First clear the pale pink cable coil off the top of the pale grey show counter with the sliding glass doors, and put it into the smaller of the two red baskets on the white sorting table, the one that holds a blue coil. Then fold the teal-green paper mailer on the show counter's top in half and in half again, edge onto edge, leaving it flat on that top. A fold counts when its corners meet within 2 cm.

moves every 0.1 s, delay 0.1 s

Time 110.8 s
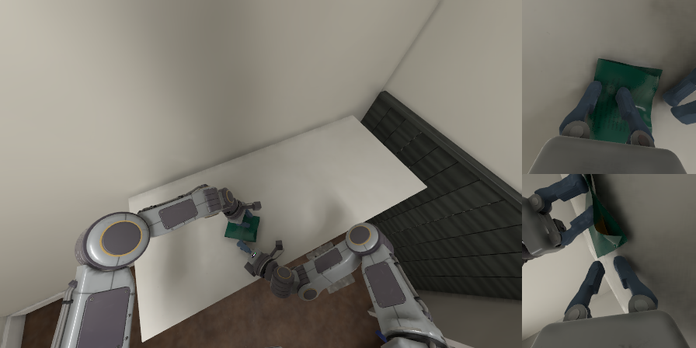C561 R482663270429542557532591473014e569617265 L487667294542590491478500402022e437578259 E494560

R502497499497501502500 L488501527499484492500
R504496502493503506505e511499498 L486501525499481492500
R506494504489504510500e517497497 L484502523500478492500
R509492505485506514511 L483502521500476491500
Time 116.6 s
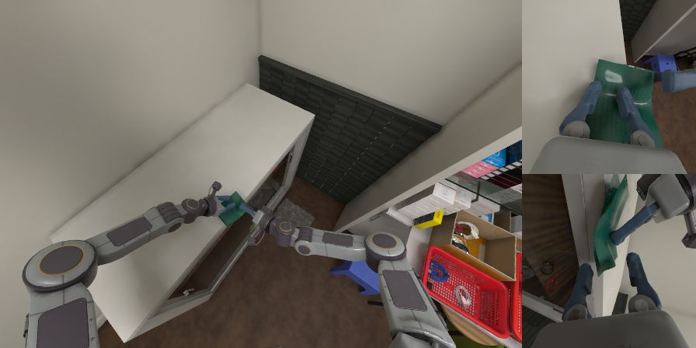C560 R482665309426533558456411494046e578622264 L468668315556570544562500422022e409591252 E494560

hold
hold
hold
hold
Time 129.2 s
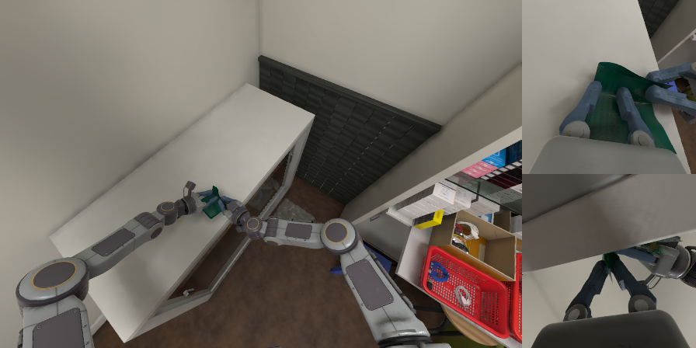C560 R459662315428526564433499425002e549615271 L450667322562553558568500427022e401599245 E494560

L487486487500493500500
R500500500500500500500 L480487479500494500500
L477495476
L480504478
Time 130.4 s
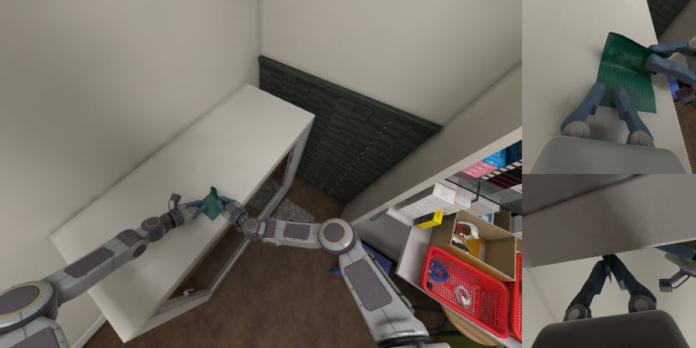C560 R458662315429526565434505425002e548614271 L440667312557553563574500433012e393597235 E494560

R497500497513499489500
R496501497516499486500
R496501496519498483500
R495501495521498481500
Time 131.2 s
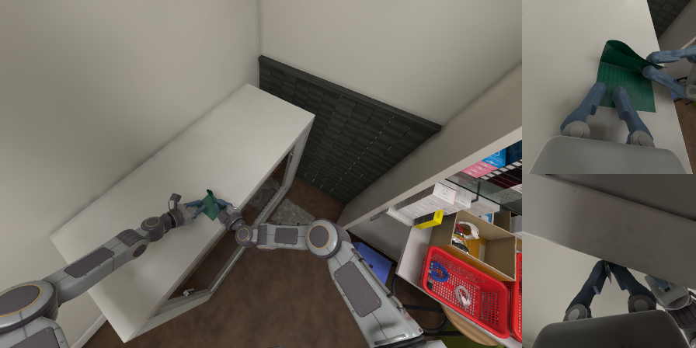C560 R456662313435521573447556436002e540611270 L440667312557553563575500433012e393597235 E494560

R497503496518497477500
R497504496516496475500
R498504496513495474500
R498505496511495473500
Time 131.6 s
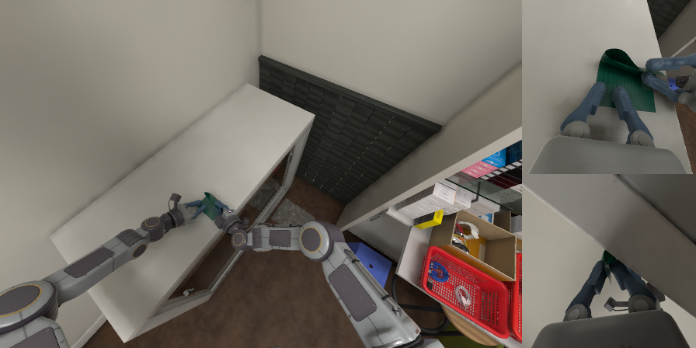C560 R454664311438524575472583451002e534607269 L440667312557553563575500433012e393597235 E494560

R498505497509494472500
R498505497508494472500
R498504497507495473500
R499504497506495476500
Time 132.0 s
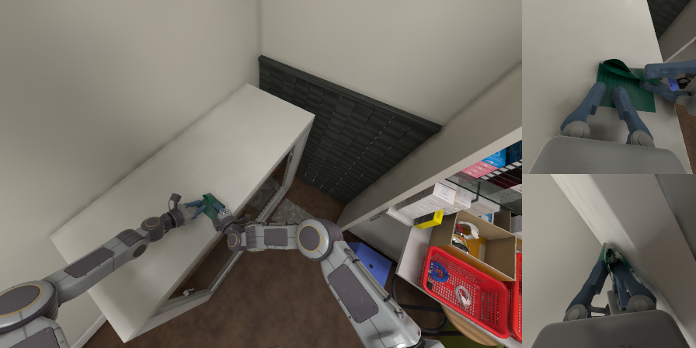C560 R453665310442533574500591459002e532604270 L440667312557553563575500433012e393597235 E494560

R499503498505496480500
R500502498504497485500
hold
hold
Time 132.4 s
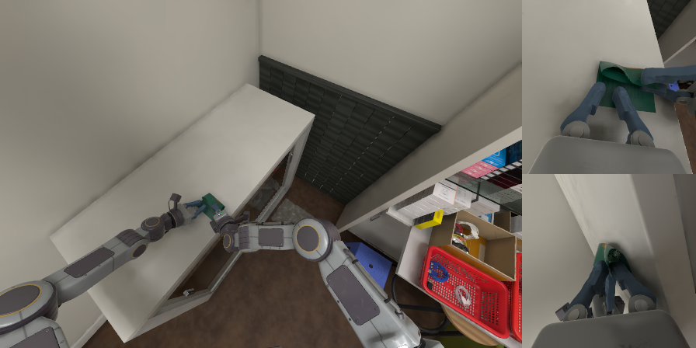C560 R453666309447541574523591466002e530601269 L440667312557553563575500433012e393597235 E494560

hold
hold
R497497496502500501500
R493495491504500502500e498504498
R489495487505500503500e496508496
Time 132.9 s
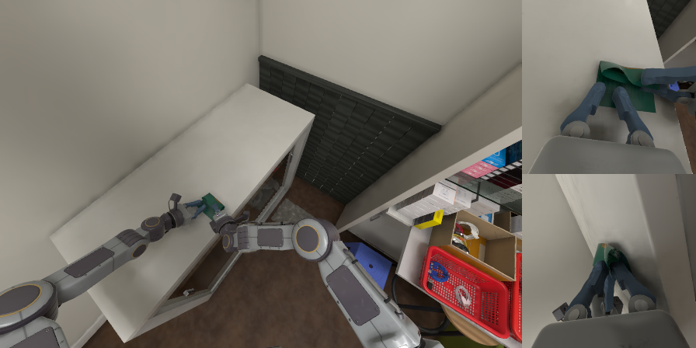C560 R453666309447541574524591467002e529601269 L440667312557553563574500433012e393597235 E494560

R488496486
R491498490502500502500
hold
R498500498
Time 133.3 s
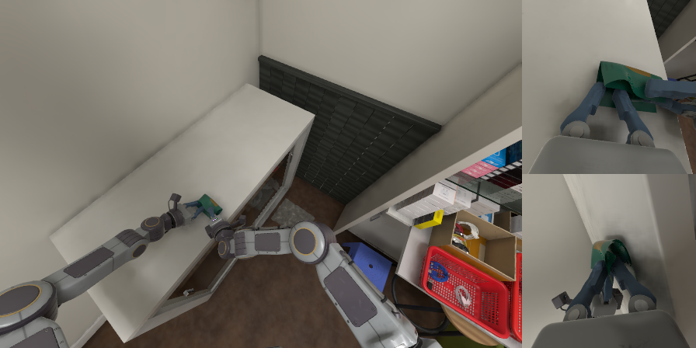C560 R449664305446536576521593471002e528603268 L439667312557553563574500433012e393597234 E494560

hold
hold
R500504497498500498500
R500508495495500497500
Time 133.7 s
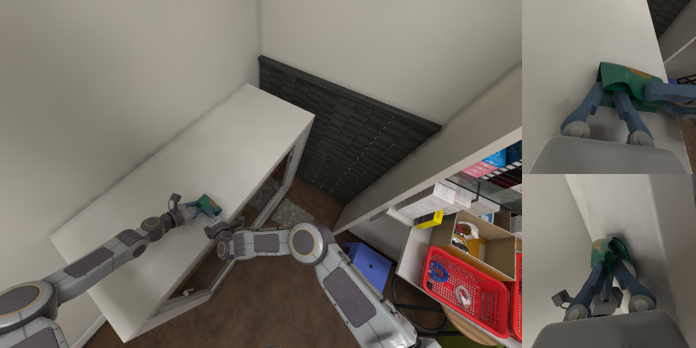C560 R449664305446536576521593471002e527603267 L440667312557553563574500433012e393597234 E494560

R499509495495500496500 L500501499
R499508496496500497500 L499501498
L497499496500500500500
R500503498 L493497492
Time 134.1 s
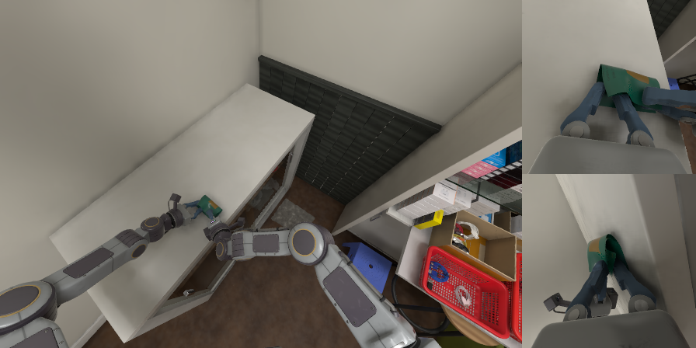C560 R449666303448541574524591467002e528605267 L439667312557553563574500433012e393597234 E494560

L488491487500498500500
L485484484499496501500
L492470490497496503500
L503459501495498504500
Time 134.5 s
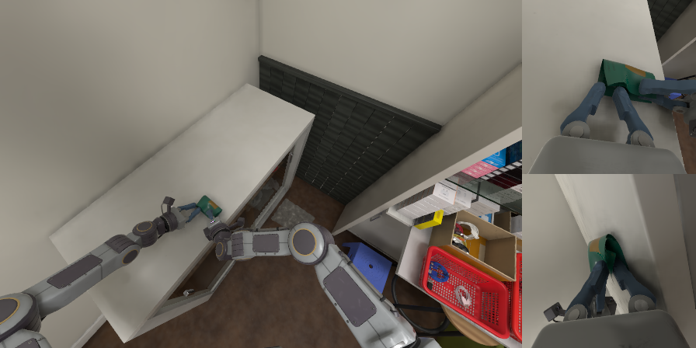C560 R449666303448542574524591466002e528605267 L435664307555554565576500435012e390595230 E494560

L514466513494500505500
L520482519494500504500
L517494515496500503500
hold
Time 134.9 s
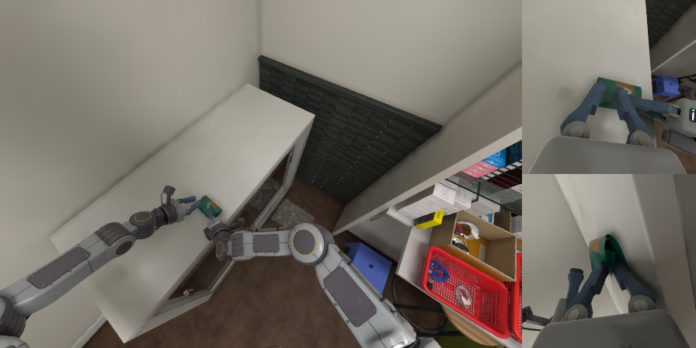C560 R449666303448542574524591466002e528605267 L440654312551560561577500436012e390587230 E494560

hold
hold
L499511499498501501500
L498521498497501502500
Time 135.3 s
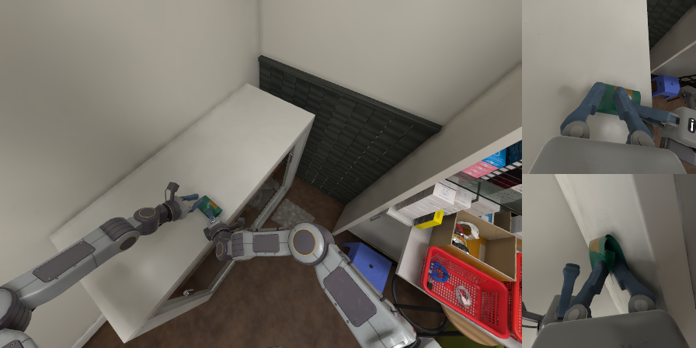C560 R449666303448542574524591466002e528605267 L441654313550561561577500436012e391586233 E494560

L497528497
L497528496
L496526496
L496522496500499501500
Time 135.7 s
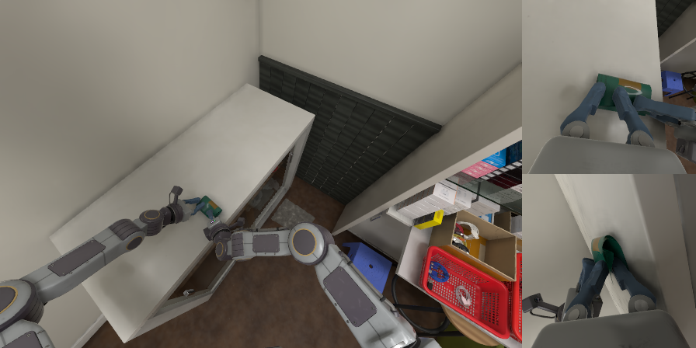C560 R449666303448542574524591466002e528605267 L440662312550564559577499436012e393589235 E494560

L497516497
hold
L500503499500500500500
hold
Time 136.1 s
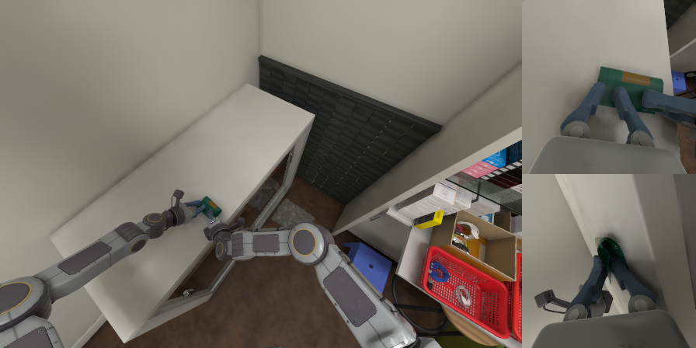C560 R449666303448542574524591466002e528605267 L439667312549564559577500436012e393592236 E494560

hold
R500501499500500500506
R500499499500500500510
R500497499
R502495498
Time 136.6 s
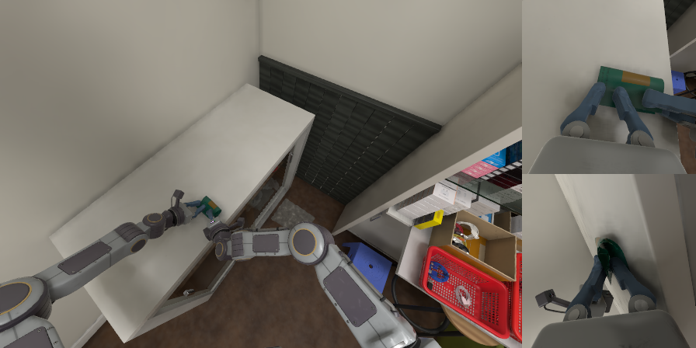C560 R448666303448542574524591466008e528604267 L439667311549564559577500436012e393592236 E494560

R507497489
R514498481
R520496476499498500500
R523493478499496500494
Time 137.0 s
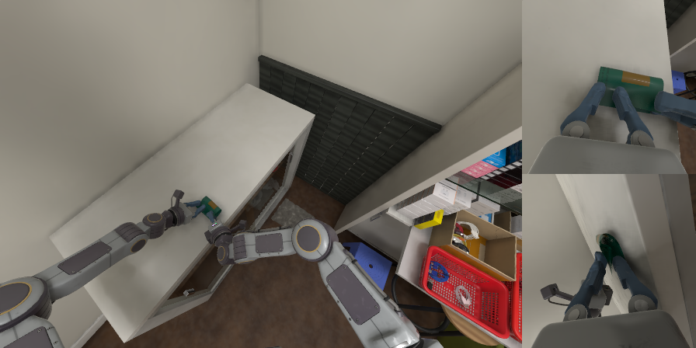C560 R451665299447542574525591466012e530603269 L439667311549564559577500436012e393592236 E494560

R522487494499490499500
R517482513499486499489
R504482533499486499500
R489486543499490499500
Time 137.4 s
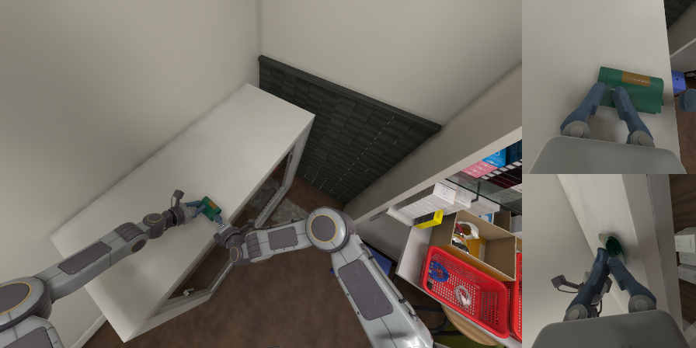C560 R458660298439543567529590468000e536595273 L439667311549564559577500436012e393592236 E494560

R475492545500494500500
R467497542
R469501534
R474502525
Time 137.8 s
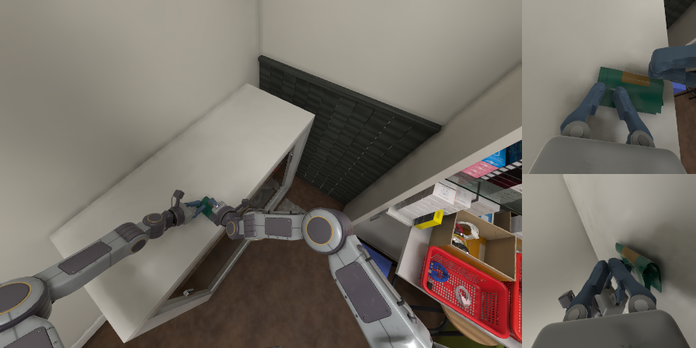C560 R448658315435544562532590470000e531595271 L439667311549564559577500436012e393592236 E494560

R484501515
hold
R497500502
hold
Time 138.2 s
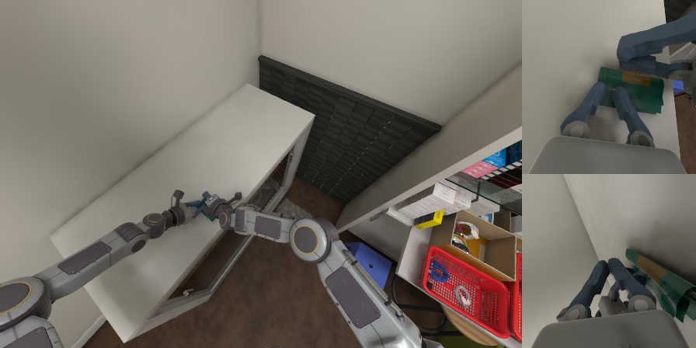C560 R444658318435544562532590470000e528598269 L439667311549564559577500436012e393592236 E494560

hold
hold
R500503500 L499501499
R500506500 L498501498
R501508500e501509499 L498502498
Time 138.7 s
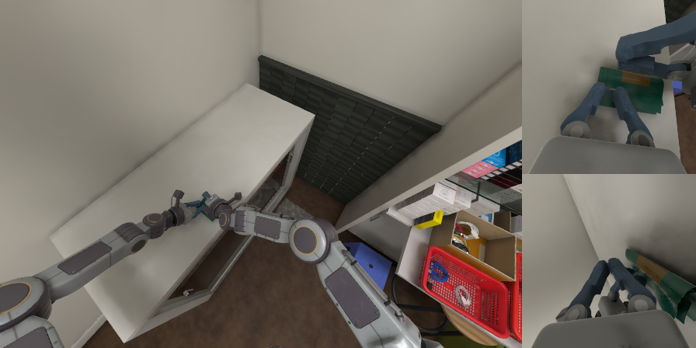C560 R444659319435544562532590470000e527598268 L439667311549564559577500436012e393592236 E494560

R501509500e501512499 L498502498
R501511500e502512497 L499502498
R501513500
R500515500
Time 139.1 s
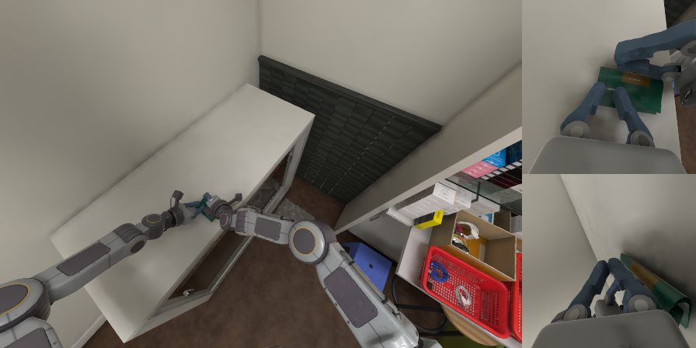C560 R444662319435544562532590470000e527603267 L438667311549564559577500436012e393592235 E494560

R501515500
R501511500
R500506499
hold
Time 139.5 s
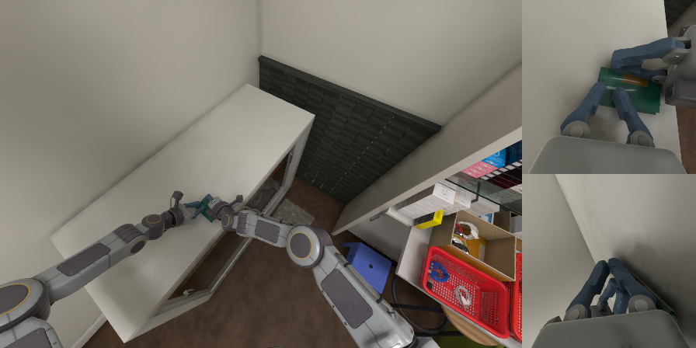C560 R445666319435543562531590470000e527606266 L438668311549564559577500436012e393592235 E494560

hold
hold
R501494496
R505486494
R515483487
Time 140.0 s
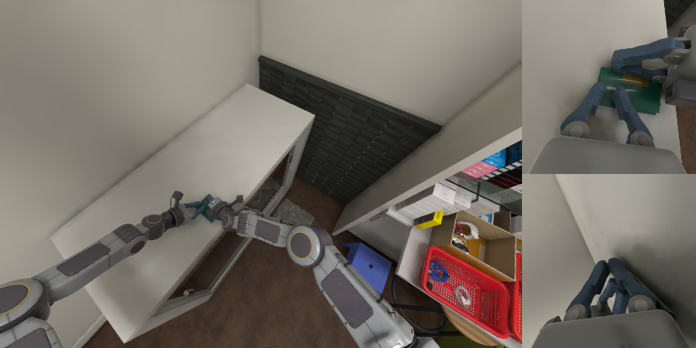C560 R445665318435544562532590470000e528604267 L438668311549564559577500436012e393592235 E494560

R527486480
R535492474
R537497472
R533499476
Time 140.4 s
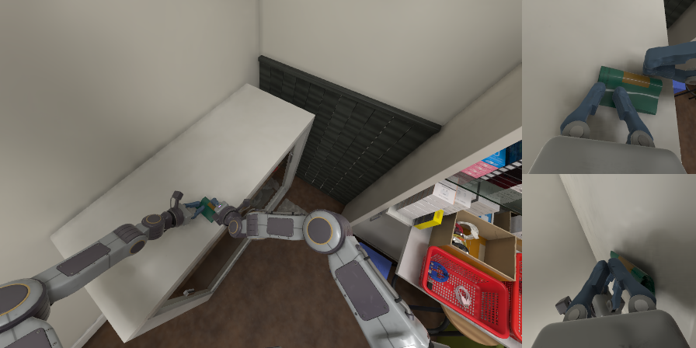C560 R454661312435543562532590470000e535597272 L438668311549564559577500436012e393592235 E494560

R526500481
R516500488
hold
hold
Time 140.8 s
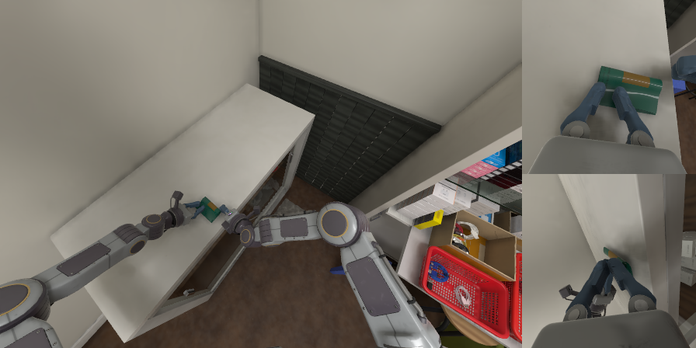C560 R462661306435543562532590470000e542593275 L438668311549564559577500436012e393592235 E494560

hold
hold
R496501496498500497500
R491503492495500495500
R484505487493500493500
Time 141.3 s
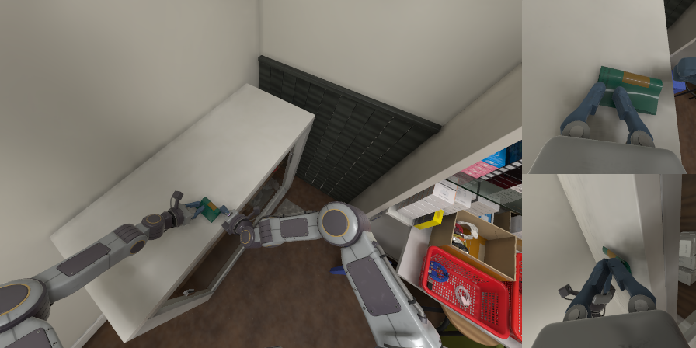C560 R461661305436545562533589469000e543593275 L438668311549564559577500436012e393592235 E494560

R480507484492500492500
R480508486493500492500
R482509488494500494500
R489507493496500496500
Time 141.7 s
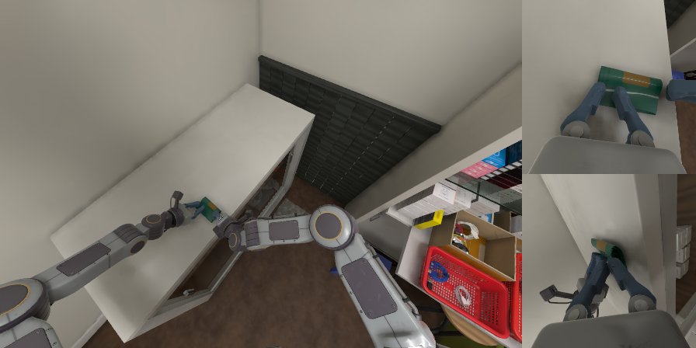C560 R455664300440556557541583462000e538594274 L438668311549564559577500436012e393592235 E494560

hold
hold
hold
R499504500
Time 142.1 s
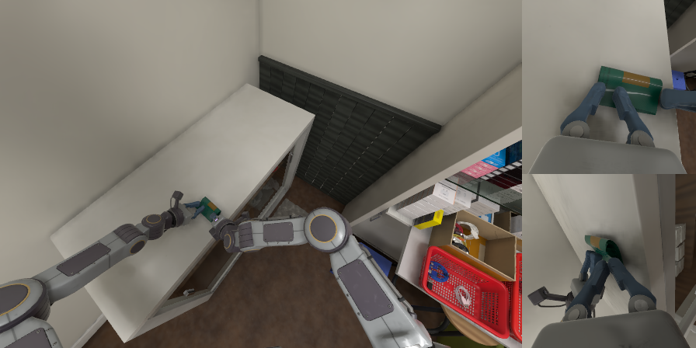C560 R453665299441559556543581460000e535596272 L438668311549564559577500436012e393592235 E494560

R498508500 L500503499
R497508499
R497504497
R497502496
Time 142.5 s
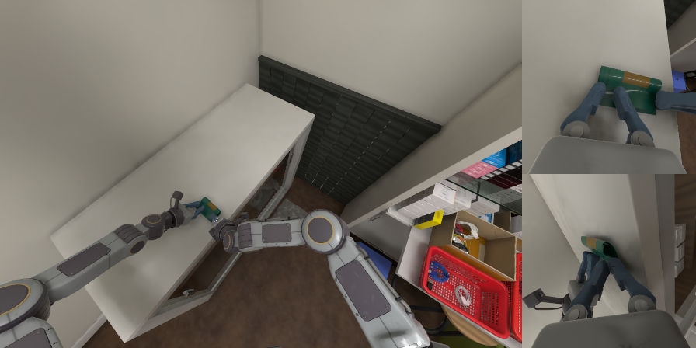C560 R452667299441559556543581460000e534597272 L438668311549564559577500436012e393592235 E494560

R497501495
R496501495
R496500495
hold
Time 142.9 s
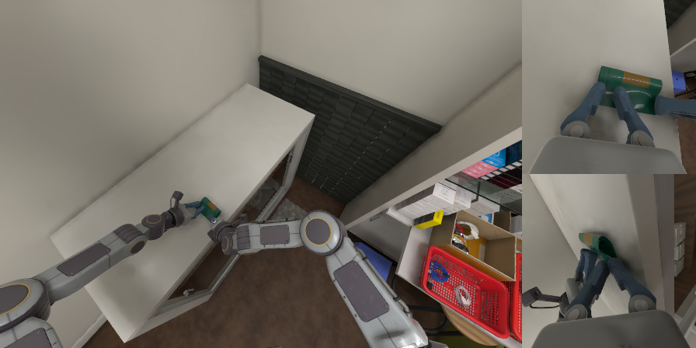C560 R451667297441559556543581460000e533598271 L438668311549564559577500436012e393592235 E494560

hold
hold
R505498502
R509497504
R509500506
